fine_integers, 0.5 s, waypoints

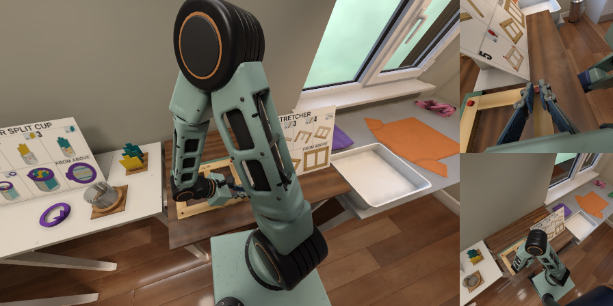R 262 21 55, 15 -72 -68, -98 -21 1, 14. Base. Camera -4 123 642, 63 -10 -77, -16 -99 0
26217,2059,5543,19367,-15611,8452,1369,0,0,0

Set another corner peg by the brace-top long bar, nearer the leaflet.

26185,1861,4543,19400,-15632,8473,1,35,12,0
